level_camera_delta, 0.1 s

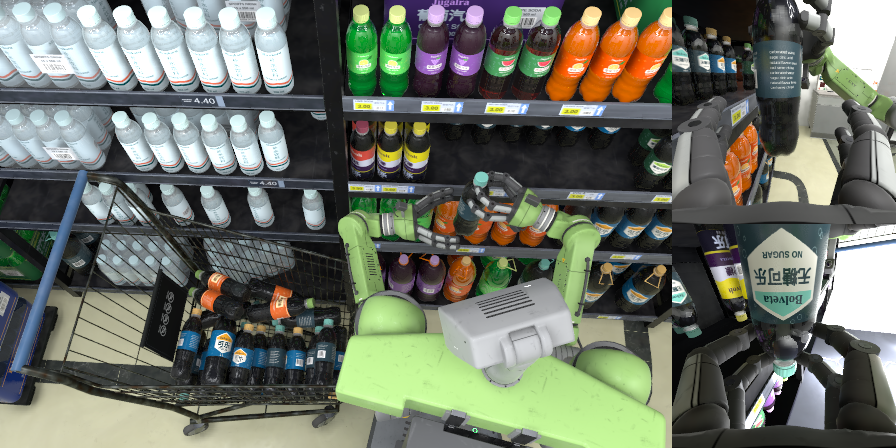R 283 1219 731, -87 -11 48, -47 -8 -88, 53, tips 18 -34 146, 18 35 146, -18 18 145, -18 -17 145. L 229 1343 716, 99 -14 1, 0 -5 -100, 126, tips 19 73 147, 18 -73 147, -18 -73 147, -18 73 147. Base. Camera 2432, -5 88 47, 100 5 0

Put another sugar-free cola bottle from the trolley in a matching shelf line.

R498495502499504498485t500535487i500450477m500460475r500540475 L454507500498497502500t500500500i500500500m500500500r500499500 B500500500
